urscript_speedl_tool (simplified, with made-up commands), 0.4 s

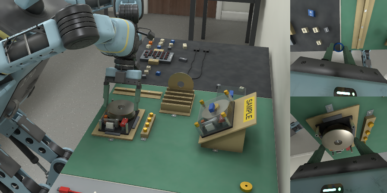R -83 707 1132, -10 91 -41, 97 0 -23, 93. L -60 693 1401, 0 100 0, -48 0 -88, 31. Base. Camera 765, 0 51 86, 100 0 0

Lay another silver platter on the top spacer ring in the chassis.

right: speedl(in_tool([0.004, 0.000, 0.011, 0.00, 0.00, 0.00]), a=5)
right: rq_move(63)
left: speedl(in_tool([0.000, 0.000, 0.000, 0.00, 0.00, 0.00]), a=5)
left: rq_move(205)
set_base([0.000, 0.000, 0.000])
